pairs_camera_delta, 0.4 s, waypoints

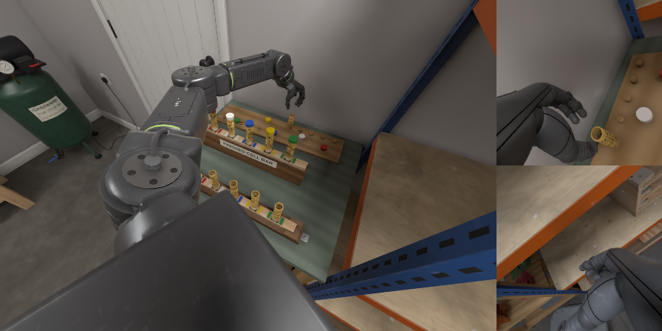R 367 466 261, -63 -20 75, 74 15 66, 81, tips 13 -10 103, 18 89 104, 3 90 105, -11 90 102, -24 88 86. L 179 -241 750, 0 62 79, -87 40 -31, 32, tips 12 -17 105, 20 -62 105, 5 -62 105, -9 -34 56, -18 -32 50. Base. Head 53 53. Camera 595, 0 -60 -80

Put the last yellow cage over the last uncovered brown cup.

R: position x=+0 y=+0 z=+0 rotation rx=+0.1 ry=+0.0 rz=+0.0 | L: position x=+12 y=+4 z=+27 rotation rx=+0.8 ry=-2.2 rz=-2.7 grip=+1 thumb thumb_x=+1 thumb_y=+1 thumb_z=-1 ring ring_x=+0 ring_y=+0 ring_z=+0 little little_x=+0 little_y=+0 little_z=+0 | base forward=+0 left=+0 turn_left=+0.0
